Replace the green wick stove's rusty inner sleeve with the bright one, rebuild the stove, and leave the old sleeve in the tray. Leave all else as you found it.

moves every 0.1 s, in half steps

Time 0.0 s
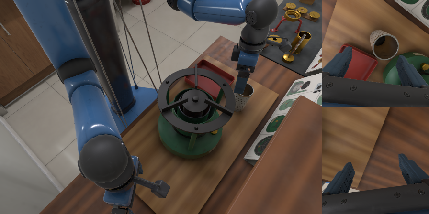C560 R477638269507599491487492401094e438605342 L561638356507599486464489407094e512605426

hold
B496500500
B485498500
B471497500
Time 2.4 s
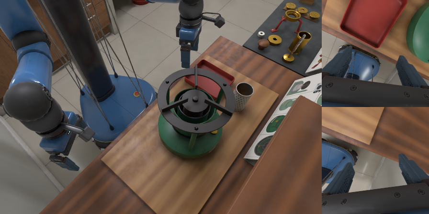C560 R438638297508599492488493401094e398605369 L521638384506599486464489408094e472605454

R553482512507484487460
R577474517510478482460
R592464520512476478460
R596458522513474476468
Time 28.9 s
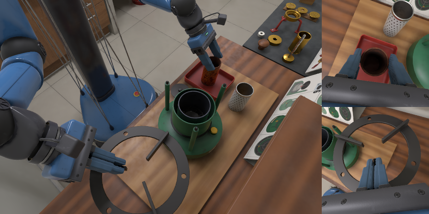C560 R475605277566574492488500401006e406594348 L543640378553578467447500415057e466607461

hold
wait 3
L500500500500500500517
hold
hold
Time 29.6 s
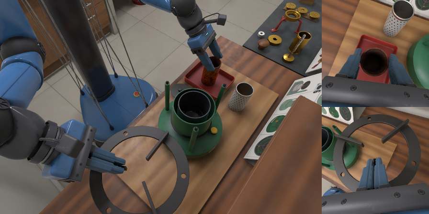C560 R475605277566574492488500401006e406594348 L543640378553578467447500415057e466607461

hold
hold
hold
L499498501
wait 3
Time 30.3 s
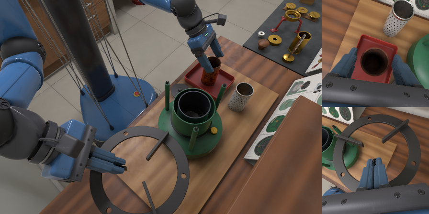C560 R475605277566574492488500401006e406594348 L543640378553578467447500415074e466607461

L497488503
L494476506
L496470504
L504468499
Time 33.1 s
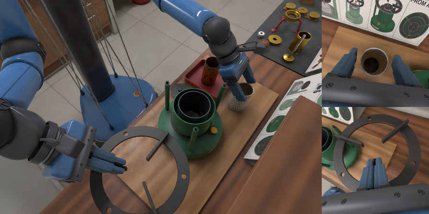C560 R475605277566574492488500401006e406594348 L566641348555576465445500416074e486593433

hold
hold
L499500501500500500460
L499498501500500500460
L499498501500500500460
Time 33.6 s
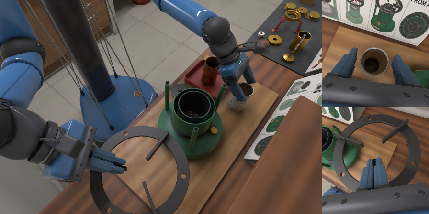C560 R475605277566574492488500401006e406594348 L566641348555576465445500416072e486593434

L499498501500500500460
L499498501500500500460
L499498501500500500490
L501498501500500500490
L501498501500500500490
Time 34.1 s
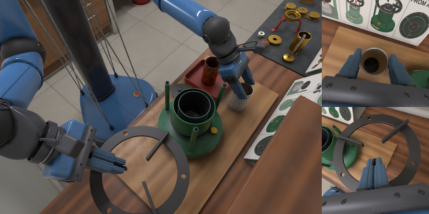C560 R475605277566574492488500401006e406594348 L566641348555576465445500416057e486593433

hold
L499498501
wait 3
L499486501
L496468501
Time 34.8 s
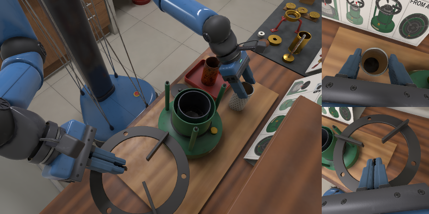C560 R475605277566574492488500401006e406594348 L566640348555576465445500416057e486593434

L484444501
L472426502500502500500
L455414502500504500500
L442410503
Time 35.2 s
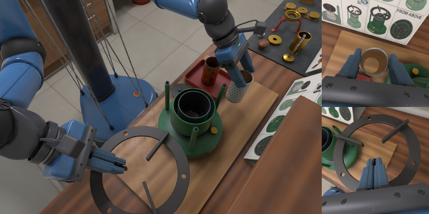C560 R475605277566574492488500401006e406594348 L558623348554576463444500417057e483595435

L436410503500502500500
L435412501500504500500
L438420499500504500500
L439428494500504500500
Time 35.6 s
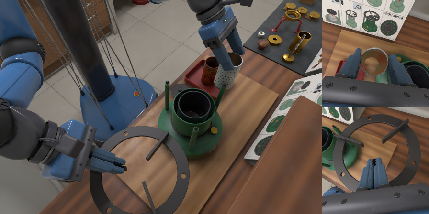C560 R475605277566574492488500401006e406594348 L544605349553576462442500419057e479596434

L441436485500504500500
L444446476
L448458469500502500500
L451470461500504500500
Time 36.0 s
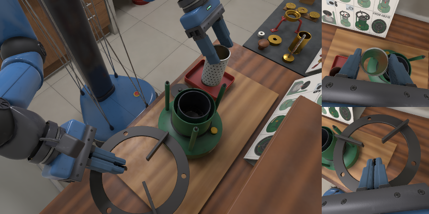C560 R475605277566574492488500401006e406594348 L533594343552576461440500420057e476594429

L454480452500504500500
L457490447500504500500
L460498441500504500500
L465504437499504501500
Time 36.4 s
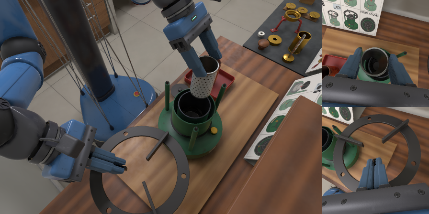C560 R475605277566574492488500401006e406594348 L523593330551576460438500422057e473589421

L474508450
L484506469500502500500
L492502486
hold
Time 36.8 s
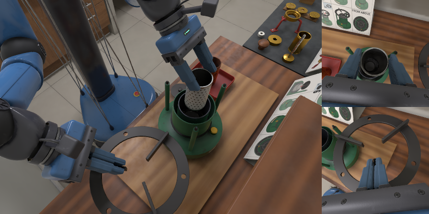C560 R475605277566574492488500401006e406594348 L520594324550576459437500423057e472586417

hold
hold
hold
L499508501
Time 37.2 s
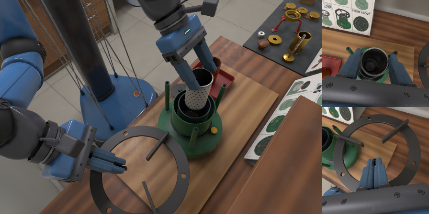C560 R475605277566574492488500401006e406594348 L520594324550576459437500423057e472586417

L499522501
L497540503
L497558503499500499500
L499572501
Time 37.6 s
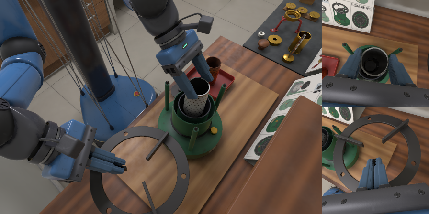C560 R475605277566574492488500401006e406594348 L520605324551576459437500422057e471589420

L499576501
L499566501
L500550503
L500532503
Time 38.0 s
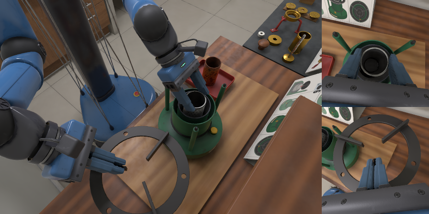C560 R475605277566574492488500401006e406594348 L520619324551576459437500422057e470592424

L499520501501500499500
L499508501
L499500501
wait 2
L500500503500500500517
hold
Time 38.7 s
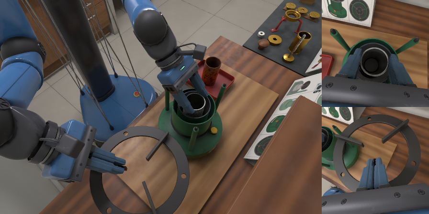C560 R475605277566574492488500401006e406594348 L520621324551575459437501422057e470592424

hold
L499500501
hold
hold
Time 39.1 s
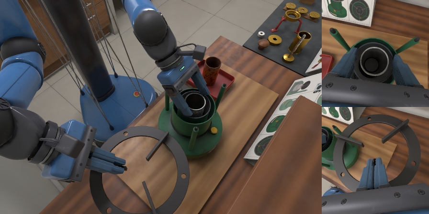C560 R475605277566574492488500401006e406594348 L520621324551575459437501422074e470592424

hold
hold
L496486504
L493474510
L491468517
